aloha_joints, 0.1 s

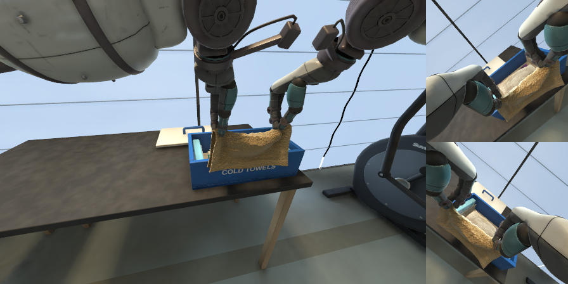R joints 16 112 47 128 95 -69 48, 608 -283 256, -1 -1 -100, 99 14 -1, 0, tips 21 56 150, 29 67 153, 6 69 153. L joints 148 23 -79 117 79 -94 84, 611 -109 257, 0 0 -100, -99 17 0, 0, tips 23 -53 151, 30 -73 154, 5 -71 153. Torso joints 252. Base. Head -11 29. Camera 275 -19 407, 86 -17 -48, -20 -98 0
[2.590, 0.409, -1.384, 2.048, 1.379, -1.646, 1.463, 0.00, 0.023, -0.053, 0.151, 0.030, -0.073, 0.154, 0.005, -0.071, 0.153, 0.284, 1.961, 0.817, 2.227, 1.650, -1.207, 0.831, 0.00, 0.021, 0.056, 0.150, 0.029, 0.067, 0.153, 0.006, 0.069, 0.153, 0.252, 0.000, 0.000, 0.000, -0.200, 0.499]

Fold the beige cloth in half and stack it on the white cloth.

[2.590, 0.411, -1.384, 2.049, 1.380, -1.646, 1.463, 0.00, 0.025, -0.077, 0.140, 0.029, -0.053, 0.146, 0.006, -0.064, 0.150, 0.284, 1.963, 0.817, 2.227, 1.650, -1.207, 0.833, 0.00, 0.025, 0.077, 0.140, 0.029, 0.050, 0.146, 0.007, 0.063, 0.150, 0.252, 0.000, -0.012, 0.000, -0.201, 0.499]
